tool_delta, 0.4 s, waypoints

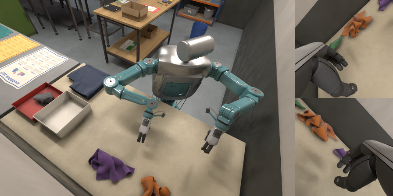R 30 816 322, -12 95 -29, -36 -32 -88, 19, tips 13 30 124, 24 64 127, 3 64 126. L 373 731 267, 0 100 0, 46 0 89, 46, tips 15 -17 124, 21 -77 125, 4 -77 125. Base. Camera 1684, 6 79 61, 100 -7 0

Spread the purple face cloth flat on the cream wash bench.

R507538508495495515510t501498500i498503499m501504500 L500500500500500500499t500499500i500501500m500499500
